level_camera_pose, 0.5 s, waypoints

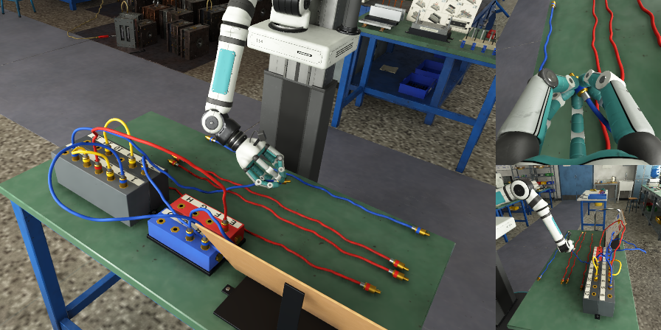R 139 728 988, 78 48 -41, -56 82 -10, 17, tips 0 -12 143, 12 -5 146, 15 14 145, -12 13 146, -13 -4 146. Base. Camera 798, 4 57 82, 100 -6 0
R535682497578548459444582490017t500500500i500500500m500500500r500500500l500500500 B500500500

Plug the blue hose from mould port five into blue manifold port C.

R520672492554567450421521443002t500501500i490504494m492495496r507493495l511504493
